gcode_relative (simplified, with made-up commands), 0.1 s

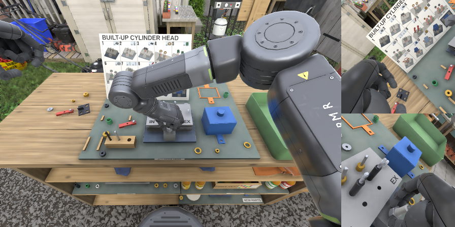R 384 6 90, 1 -3 -100, 20 -98 3, 17, tips 13 30 124, 24 59 124, 7 64 125, -10 43 55, -22 42 51. L 367 334 319, -1 1 -100, -97 26 1, 17, tips 17 -24 106, 17 -70 108, 6 -44 74, -10 -40 66, -22 -39 59. Base. Head 0 45. Camera 72 1 495, 68 0 -73, 0 -100 0

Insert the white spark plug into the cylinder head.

T1 G91 G1 X0.1 Y1.6 Z0.7 A-0.1 B-0.6 C11.3 S24.0
T1 M100 (thumb) 0.2 -3.2 -1.0
T1 M100 (index) 0.0 3.6 0.0
T1 M100 (middle) 0.0 2.4 0.0
T1 M100 (ring) 0.1 -1.2 1.2
T1 M100 (little) -0.4 0.0 1.0
T2 G91 G1 X0.0 Y0.0 Z0.0 A0.0 B0.0 C0.0 S17.5
